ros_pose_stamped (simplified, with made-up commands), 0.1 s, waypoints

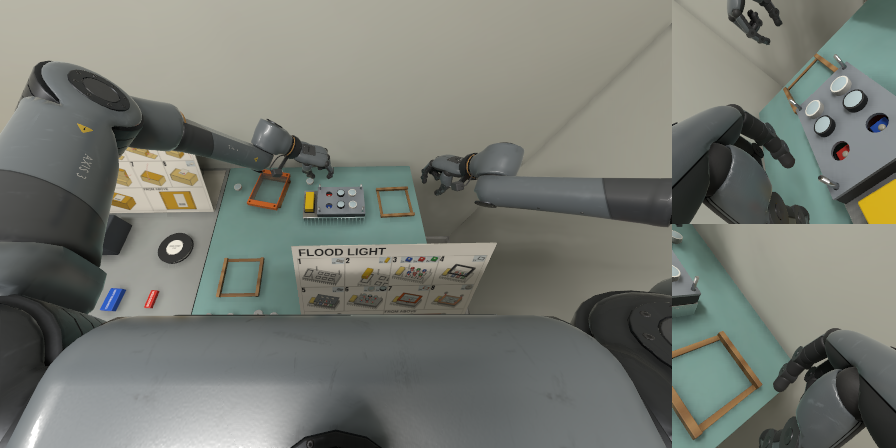R 553 -303 127, 1 -1 -100, 91 41 0, 22, tips 17 20 123, 26 73 125, 6 44 75, -13 40 66. L 621 51 98, 18 -9 -98, -8 99 -11, 23, tips 17 -19 124, 26 -73 125, 6 -44 74, -13 -40 66. Base. Head 0 62. Camera 115 0 688, 47 0 -88, 0 -100 0
right_pose: {position: {x: 0.5528, y: -0.3029, z: 0.1269}, orientation: {x: 0.544, y: 0.839, z: -0.003, w: 0.007}}
right_gripper: {position: 0.0225}
right_thumb: {thumb_x: 0.0168, thumb_y: 0.0196, thumb_z: 0.1233}
right_index: {index_x: 0.0259, index_y: 0.0734, index_z: 0.1249}
right_middle: {middle_x: 0.0056, middle_y: 0.0438, middle_z: 0.0750}
right_ring: {ring_x: -0.0131, ring_y: 0.0403, ring_z: 0.0663}
left_pose: {position: {x: 0.6210, y: 0.0514, z: 0.0976}, orientation: {x: -0.043, y: 0.994, z: -0.050, w: 0.088}}
left_gripper: {position: 0.0228}
left_thumb: {thumb_x: 0.0167, thumb_y: -0.0190, thumb_z: 0.1237}
left_index: {index_x: 0.0259, index_y: -0.0730, index_z: 0.1249}
left_middle: {middle_x: 0.0056, middle_y: -0.0438, middle_z: 0.0742}
left_ring: {ring_x: -0.0131, ring_y: -0.0405, ring_z: 0.0661}
base: {forward: 0.0000, left: 0.0000, turn_left: 0.000}
head: {pan: -0.001, tilt: 1.080}

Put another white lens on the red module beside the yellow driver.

right_pose: {position: {x: 0.5525, y: -0.3027, z: 0.1267}, orientation: {x: 0.540, y: 0.842, z: -0.005, w: 0.006}}
right_gripper: {position: 0.0215}
right_thumb: {thumb_x: 0.0166, thumb_y: 0.0197, thumb_z: 0.1233}
right_index: {index_x: 0.0260, index_y: 0.0740, index_z: 0.1248}
right_middle: {middle_x: 0.0056, middle_y: 0.0442, middle_z: 0.0734}
right_ring: {ring_x: -0.0134, ring_y: 0.0409, ring_z: 0.0657}
left_pose: {position: {x: 0.6342, y: 0.0688, z: 0.0926}, orientation: {x: -0.122, y: 0.989, z: -0.035, w: 0.078}}
left_gripper: {position: 0.0230}
left_thumb: {thumb_x: 0.0173, thumb_y: -0.0180, thumb_z: 0.1240}
left_index: {index_x: 0.0254, index_y: -0.0726, index_z: 0.1249}
left_middle: {middle_x: 0.0056, middle_y: -0.0436, middle_z: 0.0740}
left_ring: {ring_x: -0.0132, ring_y: -0.0405, ring_z: 0.0664}
base: {forward: 0.0001, left: 0.0000, turn_left: 0.000}
head: {pan: -0.002, tilt: 1.079}
